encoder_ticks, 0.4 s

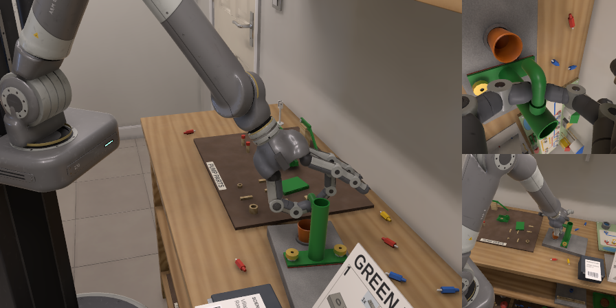R joints 2 24 5 118 14 1 -35, 689 41 134, 59 6 -80, 73 37 57, 10, tips 0 -19 158, 30 95 176, 0 14 160, -30 95 177. Torso joints 741. Camera 819 -792 675, -32 83 -46, 94 35 0
2065,2322,2104,3395,2204,2060,1653,10,0,-19,158,30,95,176,0,14,160,-30,95,177,741

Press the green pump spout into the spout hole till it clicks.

2064,2321,2105,3397,2204,2060,1653,13,0,-21,158,30,95,176,0,16,160,-30,95,177,740
